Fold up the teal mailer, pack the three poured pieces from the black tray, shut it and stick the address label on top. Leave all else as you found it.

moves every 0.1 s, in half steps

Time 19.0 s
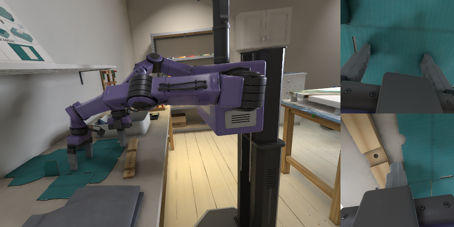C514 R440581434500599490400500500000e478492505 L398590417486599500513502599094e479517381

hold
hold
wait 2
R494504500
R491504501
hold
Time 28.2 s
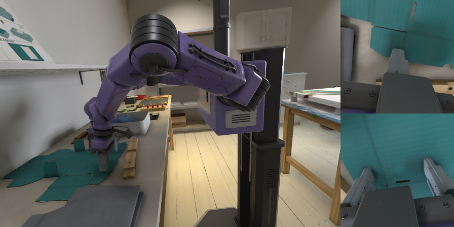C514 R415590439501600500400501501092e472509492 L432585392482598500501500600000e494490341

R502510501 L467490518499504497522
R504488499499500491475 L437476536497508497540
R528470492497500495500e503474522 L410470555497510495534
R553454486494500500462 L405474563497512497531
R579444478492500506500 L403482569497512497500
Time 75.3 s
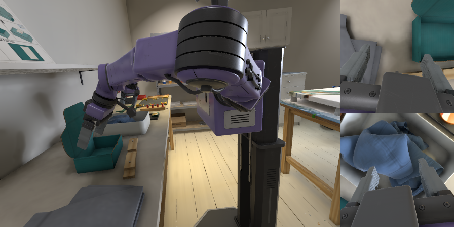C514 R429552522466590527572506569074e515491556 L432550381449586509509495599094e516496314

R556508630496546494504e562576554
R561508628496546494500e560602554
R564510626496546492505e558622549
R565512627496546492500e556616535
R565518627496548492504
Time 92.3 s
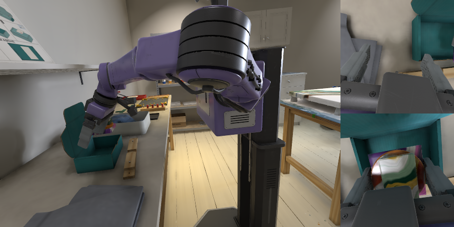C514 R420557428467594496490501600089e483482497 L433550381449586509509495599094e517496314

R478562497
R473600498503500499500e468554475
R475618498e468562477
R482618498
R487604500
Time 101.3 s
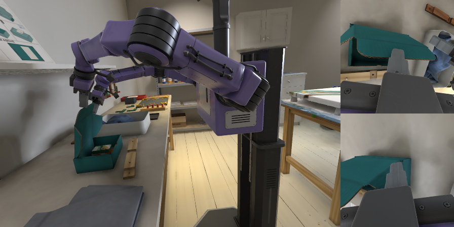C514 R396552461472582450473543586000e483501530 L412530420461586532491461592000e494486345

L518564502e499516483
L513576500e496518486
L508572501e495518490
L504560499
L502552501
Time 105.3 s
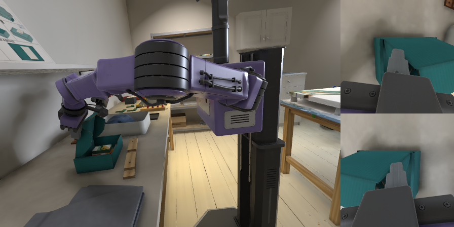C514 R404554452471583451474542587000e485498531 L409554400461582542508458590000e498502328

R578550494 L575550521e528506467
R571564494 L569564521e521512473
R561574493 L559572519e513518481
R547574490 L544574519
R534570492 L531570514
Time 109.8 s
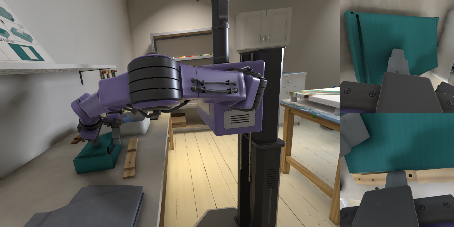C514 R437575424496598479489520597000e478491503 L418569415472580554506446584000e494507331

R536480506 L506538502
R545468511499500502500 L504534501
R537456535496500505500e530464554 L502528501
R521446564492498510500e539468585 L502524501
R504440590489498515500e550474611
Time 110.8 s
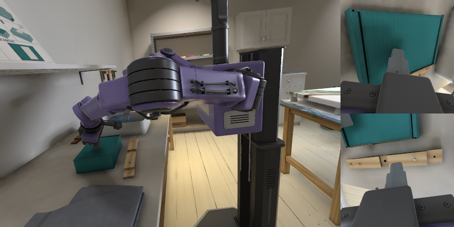C514 R442555453479592468482529594000e497483537 L419570415473580553508447584000e494508331

R495458606490498518500 L514426477487518519500
R495466591491498514500 L519440468484524524500
R497478560495498509500 L521454463482528530500
L521458461481530532500e536496461
L521460461481530532500e538496462
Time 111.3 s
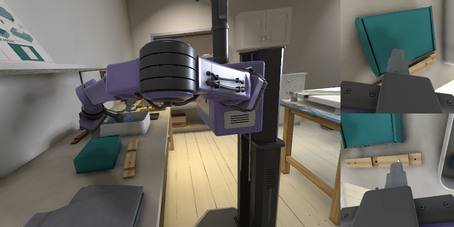C514 R442550467472588462479532592000e509491552 L422559409467580549530459586000e501502324

R499500502 L521460461482530530500e537498464
L520464465482528528500e535496470
L518468470484524524500e532498473
L513478481488516517500
hold
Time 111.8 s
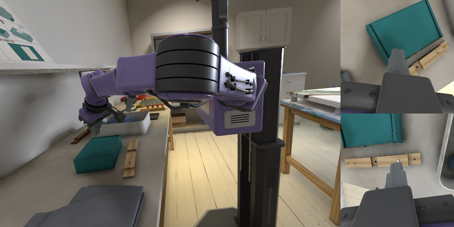C514 R442550467472589463479532592000e509491553 L426551402460579546553478582000e508502318

hold
hold
hold
B499500498
B498500492
L502500501 B495500482
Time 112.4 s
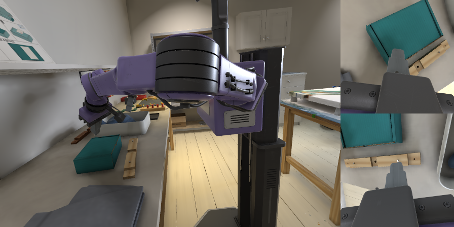C514 R442550468472589463480532593000e511491553 L427551403460579546554479582000e508502318

B493500472
L503498505 B490500462
B488501454
R501500502 B485501446
L502500502 B483501440
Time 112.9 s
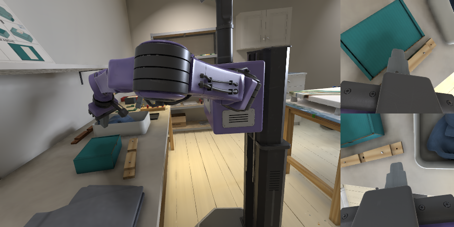C514 R451550483467589467491532594000e533491560 L428551420466579551563479575000e497502328

B481501434
R502498502 B480501427
B479502422
L500500502 B478502418
R502500500 B477502417
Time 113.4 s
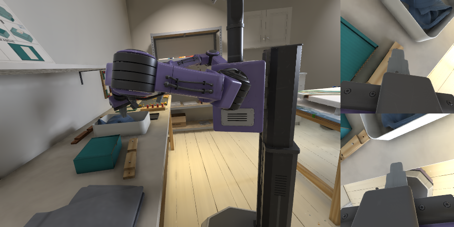C514 R478550510460589476515532593000e578491563 L439551455480579558580479556000e481502349

B477502417
B477502416
B477502417
B478502419
B479502422
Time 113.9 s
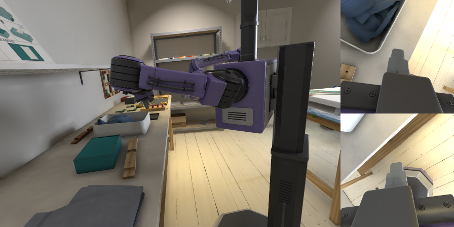C514 R520550533454588491545532583000e628491552 L466551495500579561594479527000e471502377

L499498498 B480502426
B481502431
B482501438
L499500498 B484501445
B487501452
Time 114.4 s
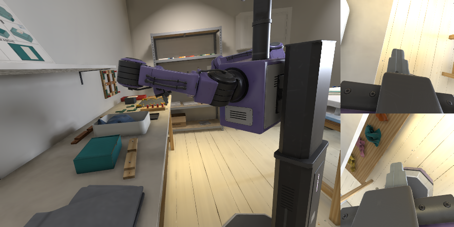C514 R555550540453588502564532570000e664491533 L493551516515579559598479503000e469502401

R497500500 B490501459
L497502500 B492501468
B494501478
L497500497 B496501487
R496500498 L497500497
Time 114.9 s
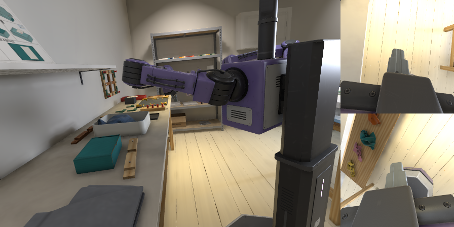C514 R570550541454588507571532563000e677491522 L505551523521579557598479493000e470502411

hold
R497500500
hold
hold
hold
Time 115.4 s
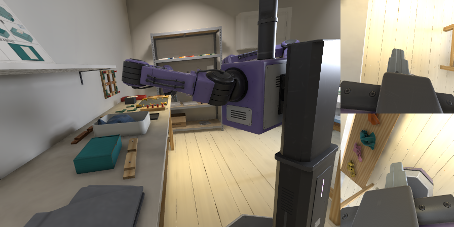C514 R570550541454589507571532563000e677491522 L505551523521579557598479493000e470502411

hold
hold
B501500499
B505500497
B512500492
B520500485
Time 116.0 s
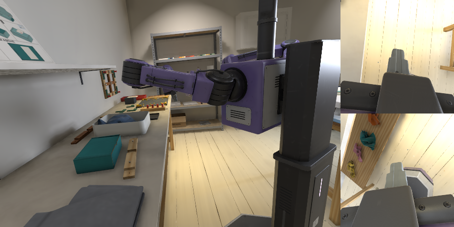C514 R569549542454588507571532563000e676491524 L505550524521579557598479492000e469502413

B527499478
B533499472
B539498468
R501500501 L501500501 B545498465
B551498462
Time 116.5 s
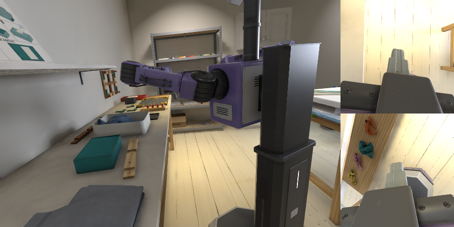C514 R571549560455588511576532556000e676491532 L505551548526579555596479484000e460502440

R500502503 B556497460
R500502503 B561497456
L502500504 B565496455
L503500502 B569496454
B571496452
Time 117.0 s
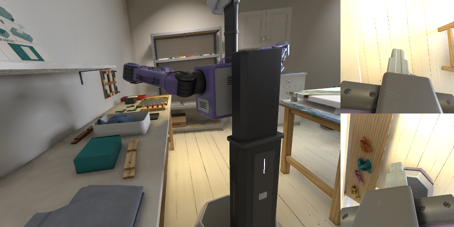C514 R578549592457589518584532544000e678491548 L511551590535579550593479469000e450502490

B573496453
B575496452
B576496451
B576496451
B576496451
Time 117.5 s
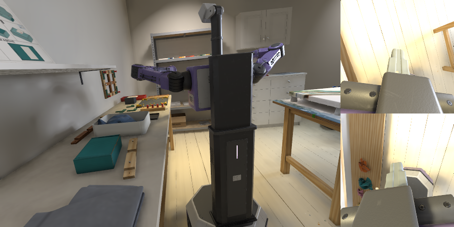C514 R591550624461589525590532530000e683491566 L524551633542579544587479455000e448502551

B575496452
B573496453
B570496455
B567496457
B564497460
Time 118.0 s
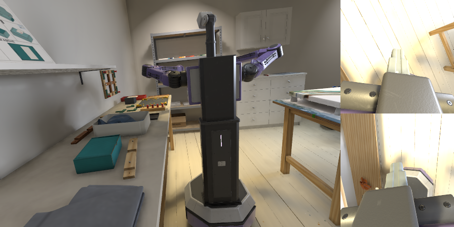C514 R613550660466589532594532511000e690491583 L549551681550579535576479439000e457502609

B560497463
B555497466
B550498468
B544498474
B538498477
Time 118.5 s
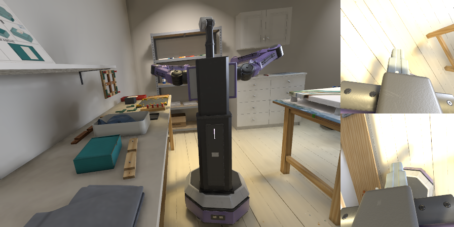C514 R629550680470589535595532500000e698491595 L568551709554579529569479430000e470502650

L498498498 B531499481
R498498498 L496498498 B525499487
B518499491
B511499494
hold
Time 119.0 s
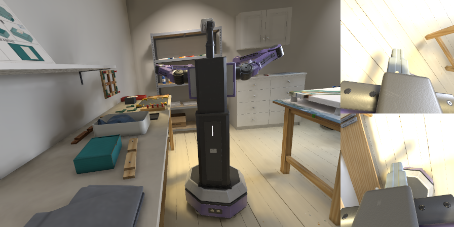C514 R638550690472589537595532495000e701491601 L580551723555579525564479426000e476502667

hold
hold
hold
hold
hold
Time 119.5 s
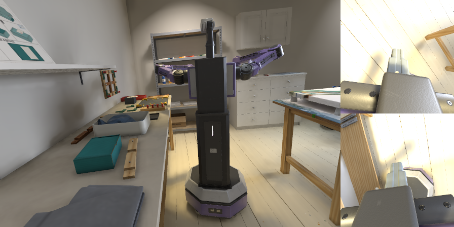C514 R638550690472589537595532495000e701491601 L580551722555579526564479426000e476502667

hold
hold
hold
hold
L460502509502494508510 B500500500
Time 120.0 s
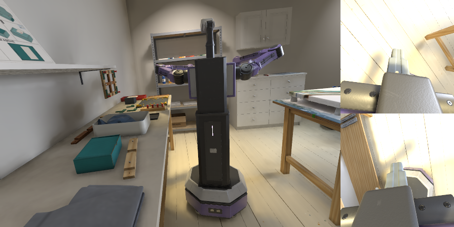C514 R639550689472589537595532494000e701491600 L580551722555579526564479426000e476502667

L419506517505490514507
L379508526509484520500
L363508529509482524504e444512454
L357508531509482526500e446514452
L357508531509480528506e448520452
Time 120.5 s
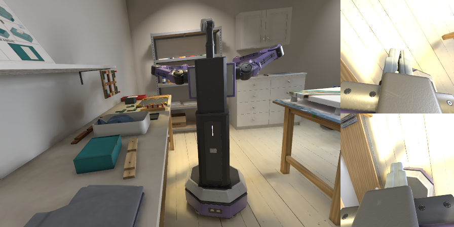C514 R638550689472589537595532494000e701491600 L558552727542584535573492432007e466503659

L357510531509480528500
L355510531509480528500
L353508531509480526500
L353508531509480526504
L353508531509480528500
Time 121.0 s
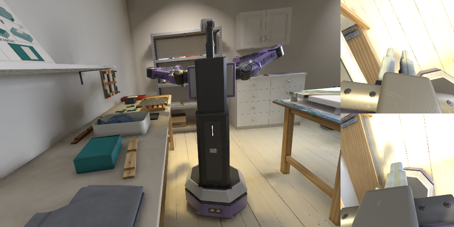C514 R638550689472589537595532494000e701491600 L528554733520587545582510443014e457508649

L355506531509482528500
L355506529509482528500
L355506529511480526505
L353508529511480528500
L353508529511480528500
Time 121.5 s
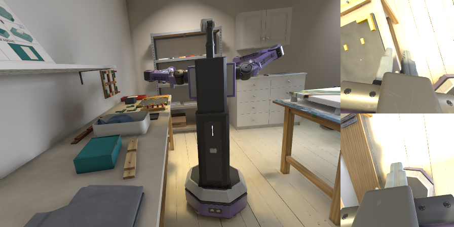C514 R638550689472589537595532494000e701491600 L498556739497585552585530456019e452513641

L353508529509480528500
L353510529509480528504
L353512529509480526500
L355516529509480526503
L355518527509480526500
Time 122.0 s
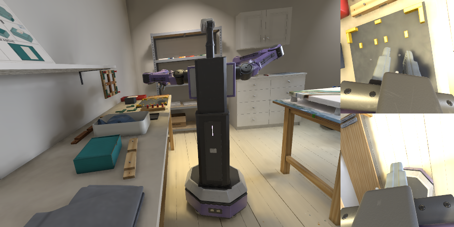C514 R639550689472589537595532494000e701491600 L468558745474579555582548470026e450518637

L355520527511480528500
L355520527511482528500
L357520527511482528504
L357520525509482526500
L357520525509480526500
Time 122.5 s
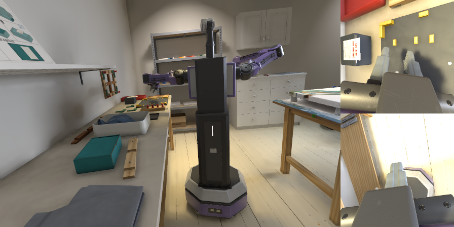C514 R638550689472589537595532494000e701491600 L441562749454570555576563483030e450519637

L359518525511480526500e511494528
L365518523511482526504e515496533
L381516522509484524500e519498539
L401512518507488520500
L436506512
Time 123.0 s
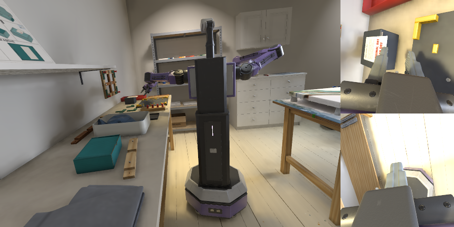C514 R638549689472589537595532494000e701491600 L411566754435556551564577497034e453517644

hold
hold
hold
hold
L500500502
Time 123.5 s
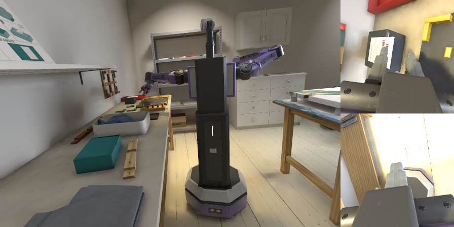C514 R638550689472589537595532494000e701490600 L407567755433554551562579499034e454517646

hold
hold
L484512501500498502500
L468522501
L456530500
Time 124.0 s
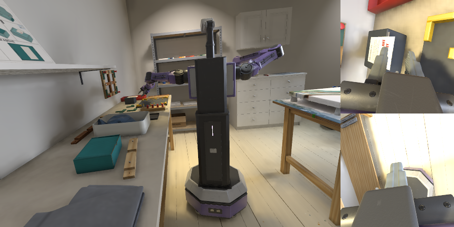C514 R639550689472589537595532494000e701490600 L404569755432553551561579499034e455517647

L452526502
L450518500
L452506500
L464496499
L478490499
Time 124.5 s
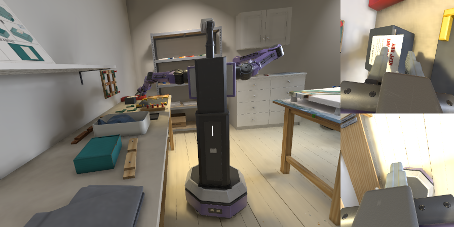C514 R638550689472589537595532494000e701490600 L395571755432553551561579499034e457518651

L488486500
L494484500500500500466
L494486500
L496488500
hold
